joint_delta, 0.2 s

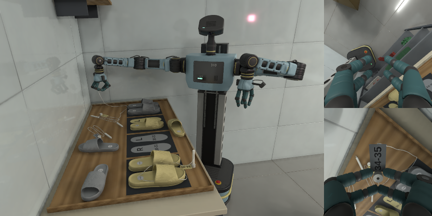R joints 87 89 -74 57 -98 100 -8, 343 -698 164, 1 -1 -100, -91 42 -1, 17, tips 19 -16 109, 19 17 109, -19 6 107, -19 -6 107. L joints 95 65 -77 120 -80 104 36, 397 243 200, 0 0 -100, 94 -35 0, 26, tips 19 21 131, 19 -21 131, -19 -21 131, -19 21 131. Torso joints 637. Base. Camera 1519 259 599, -86 -36 -37, -38 92 -3

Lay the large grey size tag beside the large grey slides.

R545467550571470597593485t500504498i500494497m500497498r500503498 L500500500500500500500499t500501500i500500500m500500500r500500500 B500500500
